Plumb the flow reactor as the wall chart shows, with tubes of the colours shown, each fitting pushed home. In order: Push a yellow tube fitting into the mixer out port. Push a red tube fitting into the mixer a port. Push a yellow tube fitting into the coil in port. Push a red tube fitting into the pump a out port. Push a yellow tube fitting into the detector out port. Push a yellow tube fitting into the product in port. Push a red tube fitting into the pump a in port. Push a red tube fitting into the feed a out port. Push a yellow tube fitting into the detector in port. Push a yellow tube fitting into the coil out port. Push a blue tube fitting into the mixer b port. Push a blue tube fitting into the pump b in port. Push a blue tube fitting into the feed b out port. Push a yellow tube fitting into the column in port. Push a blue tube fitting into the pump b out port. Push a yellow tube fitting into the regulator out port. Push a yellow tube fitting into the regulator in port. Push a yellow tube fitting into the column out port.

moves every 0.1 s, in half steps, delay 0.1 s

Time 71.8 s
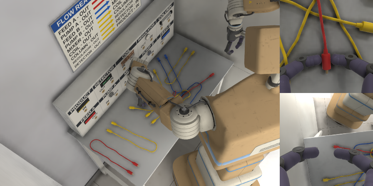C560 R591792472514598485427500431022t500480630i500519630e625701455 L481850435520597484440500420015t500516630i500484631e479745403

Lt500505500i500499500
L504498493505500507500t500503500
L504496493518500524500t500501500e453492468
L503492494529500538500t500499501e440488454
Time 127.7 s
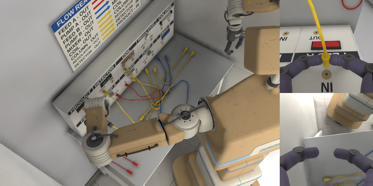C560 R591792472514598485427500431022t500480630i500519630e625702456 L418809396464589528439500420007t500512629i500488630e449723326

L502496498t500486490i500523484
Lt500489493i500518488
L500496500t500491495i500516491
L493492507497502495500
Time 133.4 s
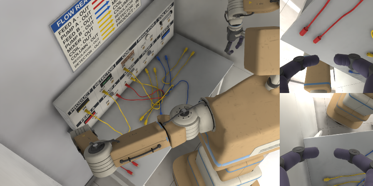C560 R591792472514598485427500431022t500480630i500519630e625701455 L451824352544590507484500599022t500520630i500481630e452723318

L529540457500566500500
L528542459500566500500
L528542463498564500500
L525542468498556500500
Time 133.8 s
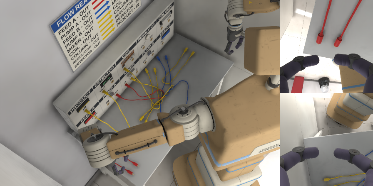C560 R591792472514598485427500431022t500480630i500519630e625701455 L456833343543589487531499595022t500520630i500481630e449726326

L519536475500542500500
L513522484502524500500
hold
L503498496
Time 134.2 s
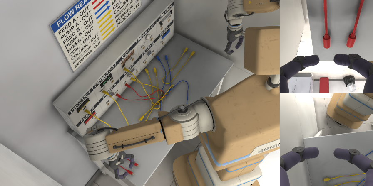C560 R591792472514598485427500431022t500480630i500519630e625701455 L459840339539589476554499584022t500520630i500481630e448729332

hold
L504498499t500499500
L516508493t500496499i500505498
L527518485t500499500i500501500
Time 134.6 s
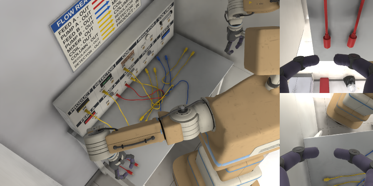C560 R591792472514598485427500431022t500480630i500519630e625701455 L460841338538589476554499584020t500518630i500482630e448730332

L532528480500502502500t500495498i500507497
L530532481t500501500i500500501
L523530488500500500500t500501501i500499501
L509524496
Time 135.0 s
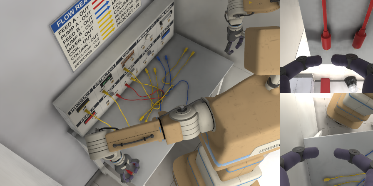C560 R591792472514598485427500431022t500480630i500519630e625701455 L466847335538589475554500584016t500517629i500485630e448733334

L491514506
L475504515
L469498522
L469498522
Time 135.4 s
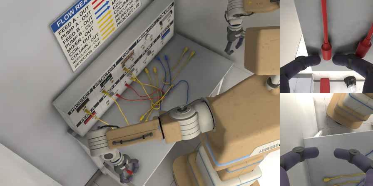C560 R591792472514598485427500431022t500480630i500519630e625701455 L462850337538589476554500584017t500517630i500483630e448734336

L481498513
hold
hold
hold
Li500499501
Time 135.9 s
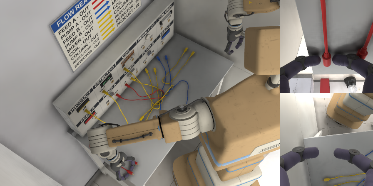C560 R591792472514598485427500431022t500480630i500519630e625701455 L459850339538589476554500584017t500517630i500483630e448735339

L500500498t500500501
hold
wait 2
Lt500496501i500504501
hold
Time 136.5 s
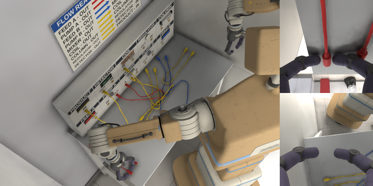C560 R591792472514598485427500431022t500480630i500519630e624701455 L459850339538589476554500584017t500517630i500483630e448735339

Lt500496500i500505500
Lt500502500i500502500
Lt500494496i500511494
L504498501t500487491i500522485
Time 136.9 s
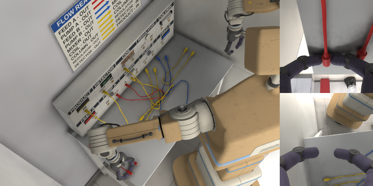C560 R591792472514598485427500431022t500480630i500519630e624701455 L459850339538589476554500584011t500514629i500487630e448736339

L504498501t500481486i500528477
Lt500483489i500525481
Lt500485491i500523485
Lt500487493i500520488
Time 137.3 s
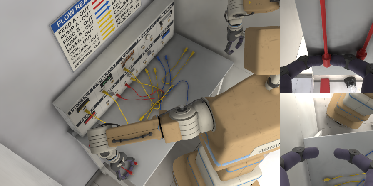C560 R591792472514598485427500431022t500480630i500519630e625701455 L459850339538589476554500584008t500513629i500488629e448736339

Lt500490494i500517490
Lt500488493i500520487
Lt500485491i500523484
L502496498t500483488i500527480
L502488500t500481487i500529477
L502478500t500482488i500527479
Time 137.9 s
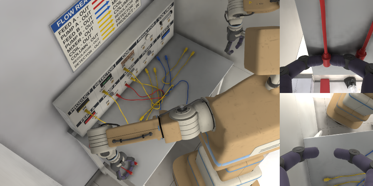C560 R591792472514598485427500431022t500480630i500519630e625701455 L459850339538589476554500584007t500512629i500488630e448735339

L502466502500494502500t500485490i500523483
L501456504498482502500t500489493i500519488
L501450506496462501500t500492495i500515491
L501448504491446502500
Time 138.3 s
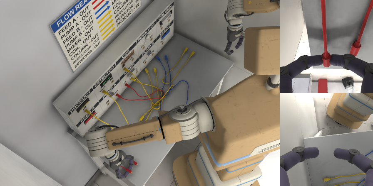C560 R591792472514598485427500431022t500480630i500519630e625701455 L459844340538589477550501587007t500512629i500488630e448732335

L501446504489438502500t500491494i500516490
L501446504490436500500
L500446508490436500500t500489494i500517489
L500448512490436500500t500487492i500520486
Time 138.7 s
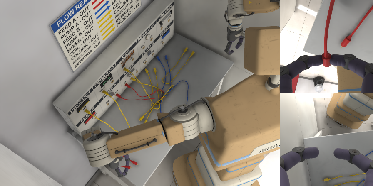C560 R591792472514598485427500431022t500480630i500519630e625701455 L458833342544589489510507599007t500513629i500489630e449725325

L500450518490434498500t500491494i500516490
L501456525491434496500t500492495i500514491
L502464533491436494500
L500474541493434495500e511504474
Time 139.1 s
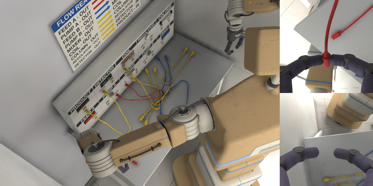C560 R591792472514598485427500431022t500480630i500519630e625702455 L458823347547588505460516591007t500513629i500489630e453720315

L501488545493434495500
L503498547493436493500
L503506545493436493500t500490494i500516490
L501510547495436493500t500491495
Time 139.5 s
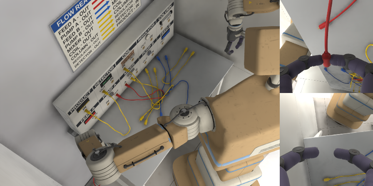C560 R591792472514598485427500431022t500480630i500519630e625701455 L457821357545587522426523563007t500513629i500489630e455722311

L501512545496434491500
L501512545498434489500t500488493i500519488
L501512545498434489500t500486491i500522485e509520485
L501510547500434490500t500484490i500524482e512524482
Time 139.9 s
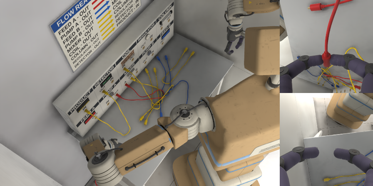C560 R591792472514598485427500431022t500480630i500519630e625701455 L457824366538585536409529528007t500513629i500489630e456723310

L499508547500436492500t500483488i500527479
L497506546502434490500t500481486i500529476
L495504548504434491500
L495504546504434491500t500480485i500530475e510528492
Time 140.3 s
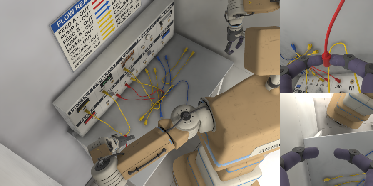C560 R591792472514598485427500431022t500480630i500519630e625701455 L456827377522583552409537479007t500512629i500488630e459728306

L493502547504434491500t500480486e496512507
L489500547505436493500e468482549
L489502547507438493500e452470576
L486504552507440493500e454486589
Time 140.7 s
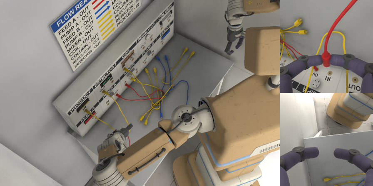C560 R591792471514598485427500431022t500480630i500519630e624701455 L453828386504581559427542447007t500512629i500488630e457728309

L473510566507460495500e461504596
L460514580504484499500e468512600
L450522590t500482487i500529477e478522600
L449526592t500481486i500530477e487530589
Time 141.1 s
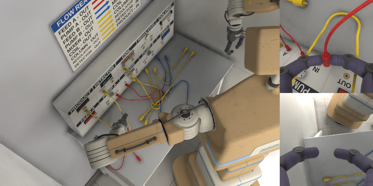C560 R591792472514598485427500431022t500480630i500519630e624701455 L447831400490578561446547430007t500512629i500488630e449727327

L465536585t500480485i500531475e496544583
L481538576
L497536558
L502526541
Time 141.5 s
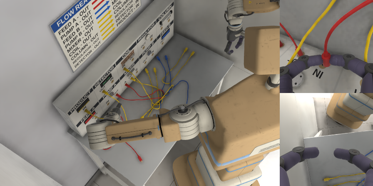C560 R591792472514598485427500431022t500480630i500519630e625701455 L438838418490578561446547430007t500512630i500488631e447735344

L504512519t500481486i500530477
Lt500484489i500526482
Lt500487492i500521487
Lt500490494i500517490
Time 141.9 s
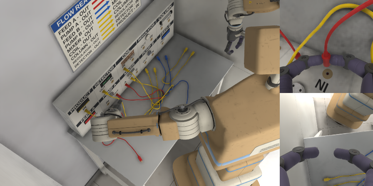C560 R591792472514598485427500431022t500480630i500519630e625701455 L438842423489578561446547430007t500512630i500489631e448739351

hold
hold
L489490504496502497500
L478484510495504493500
L477486514t500488493i500518489
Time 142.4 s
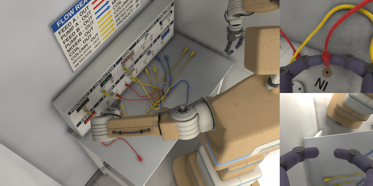C560 R591792472514598485427500431022t500480630i500519630e625701455 L436841424492580560446547430007t500512630i500489631e448738351

L486492511t500489494i500517490
L488494510
L488494510
L493494507
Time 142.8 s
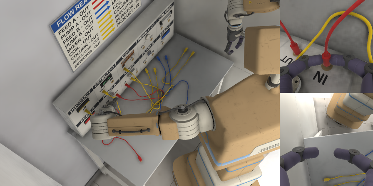C560 R591792472514598485427500431022t500480630i500519630e625701455 L433841427493580559446547430007t500512630i500488631e448738353

Lt500487492i500520487
Lt500485490i500523484
Lt500483488i500526481
Lt500481486i500529477
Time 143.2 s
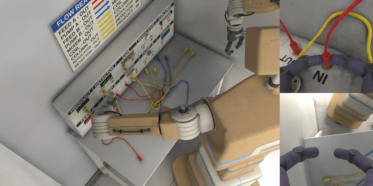C560 R591792472514598485427500431022t500480630i500519630e624701455 L433841427493580559446547430007t500512630i500488631e448738353

L495494505t500479484i500531474
L491494506
L488492510
L487492512
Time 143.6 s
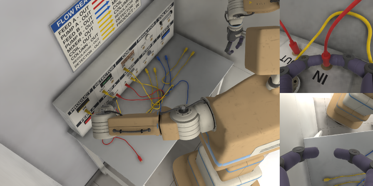C560 R591792471514598485427500431022t500480630i500519630e624701455 L432841427494580559446547430007t500512630i500488631e449739354

L486492511
L483492513
L483490515
L483490513
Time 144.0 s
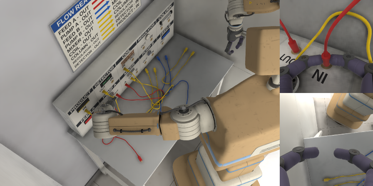C560 R591792472514598485427500431022t500480630i500519630e624701455 L431841428494581559446547430007t500512630i500488631e449739355

L486488511502500502500
hold
L488490510
L493492507
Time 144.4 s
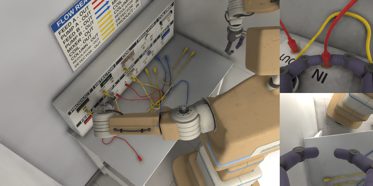C560 R591792471514598485427500431022t500480630i500519630e624702455 L431841428494581559446547430007t500512630i500488631e449739355

hold
hold
hold
L497490504t500480485
L502490498t500486489i500524482
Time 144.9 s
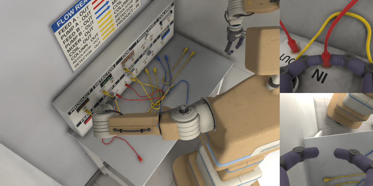C560 R591792472514598485427500431022t500480630i500519630e624702455 L431841428494581559446547430007t500512630i500488631e449739355

L504482493t500498497i500507494
L505474485t500507500i500494499
L508462469t500508500i500492500
L517456452i500490501
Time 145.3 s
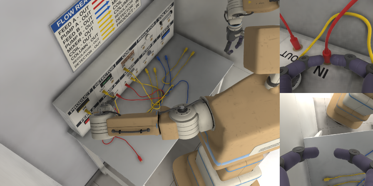C560 R591792472514598485427500431022t500480630i500519630e625701455 L431838426493580559446547430011t500515629i500488629e448737352

L531456435i500495501
L546458419t500501500
L557466409t500499500
L558476412500506500500t500499500
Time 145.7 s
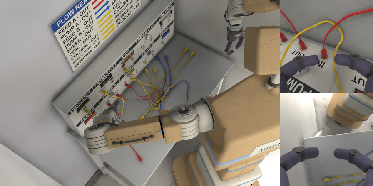C560 R591792472514598485427500431022t500480630i500519630e625701455 L438830412492580559446547430023t500521630i500480631e447730337

L546484430498528502500
L532490451495552505500
L521492465495564507500
L518492469495568507500
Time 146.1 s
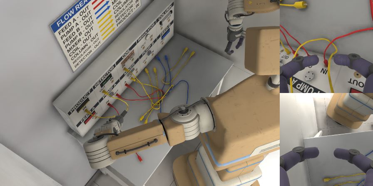C560 R591792472514598485427500431022t500480630i500519630e625701455 L447827399505581558429544444022t500520630i500480631e450725325

L518492469496568507500
L519492467496568509500
L521492467498568510500
L520492469498568510500
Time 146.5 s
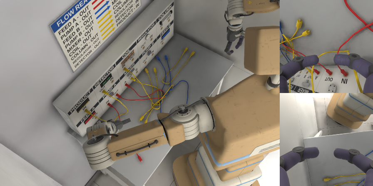C560 R591792472514598485427500431022t500480630i500519630e625701455 L451827393525584549409538482022t500520630i500480631e450724324

L518492469500566510500
L519492467502568511500
L519494467502568509500
L520496469502568509500
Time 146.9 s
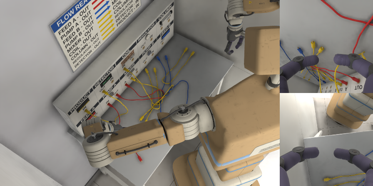C560 R591792472514598485427500431022t500480630i500519630e625701455 L455826385540586532410530532022t500520630i500480631e449725327

L518496469504568509500
L519498467505568507500
L521500467505568507500
L521504467507568507500
